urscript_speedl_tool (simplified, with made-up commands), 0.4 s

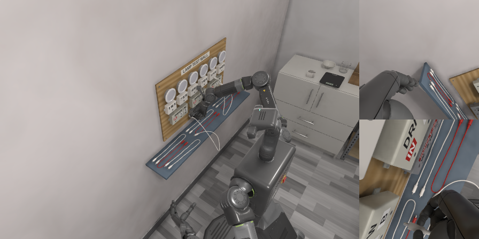R 19 1085 1188, -78 53 -34, 33 80 50, 0, tips 17 34 106, 19 55 107, 7 45 62, -10 43 56, -22 42 51. L -39 1140 607, 31 6 95, 90 -32 -28, 96, tips 15 12 123, 21 -106 124, 4 -106 125, -13 -107 122, -28 -104 102. Base. Camera 2149, -3 68 73, 100 5 0

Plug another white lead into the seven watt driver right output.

right: speedl(in_tool([0.018, 0.001, 0.009, 0.00, 0.06, 0.10]), a=5)
right: rq_move(255)
right: set_thumb([-0.001, -0.011, 0.007])
right: set_index([-0.002, 0.007, 0.007])
right: set_middle([0.000, 0.000, 0.000])
right: set_ring([0.000, 0.000, 0.000])
right: set_little([0.000, 0.000, 0.000])
left: speedl(in_tool([0.000, 0.000, 0.000, 0.00, 0.00, 0.00]), a=5)
left: rq_move(0)
left: set_thumb([0.000, 0.000, 0.000])
left: set_index([0.000, 0.000, 0.000])
left: set_middle([0.000, 0.000, 0.000])
left: set_ring([0.000, 0.000, 0.000])
left: set_little([0.000, 0.000, 0.000])
set_base([0.000, 0.000, 0.000])
